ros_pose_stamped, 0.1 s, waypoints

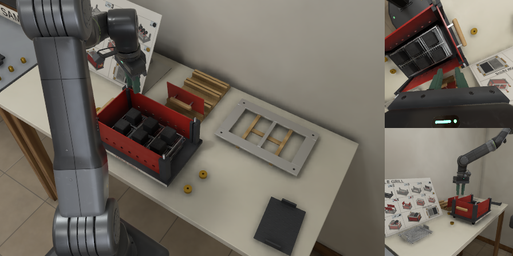R 495 241 177, 0 0 -100, 38 92 0, 30. Base. Camera -95 -343 984, 53 33 -78, 55 -84 2
pose: {position: {x: 0.4947, y: 0.2413, z: 0.1766}, orientation: {x: -0.195, y: -0.981, z: 0.001, w: 0.000}}
gripper: {position: 0.0298}
base: {forward: 0.0000, left: 0.0000, turn_left: 0.000}

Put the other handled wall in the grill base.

pose: {position: {x: 0.5267, y: 0.2109, z: 0.1753}, orientation: {x: -0.342, y: -0.940, z: 0.002, w: 0.001}}
base: {forward: 0.0000, left: 0.0005, turn_left: 0.000}
